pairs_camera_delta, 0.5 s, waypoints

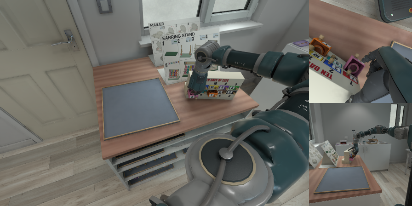R 217 -99 713, 3 -8 100, -2 100 8, 63, tips 15 -6 125, 15 100 125, 6 43 74, -10 40 66, -21 39 59. Base. Head -50 48. Camera 1422, 0 -67 -74

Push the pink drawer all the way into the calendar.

position x=-1 y=+4 z=+6 rotation rx=+1.3 ry=+0.4 rz=+0.5 thumb thumb_x=+0 thumb_y=+0 thumb_z=+0 index index_x=+0 index_y=+0 index_z=+0 middle middle_x=+0 middle_y=+0 middle_z=+0 ring ring_x=+0 ring_y=+0 ring_z=+0 little little_x=+0 little_y=+0 little_z=-1 | base forward=+0 left=+0 turn_left=+0.1
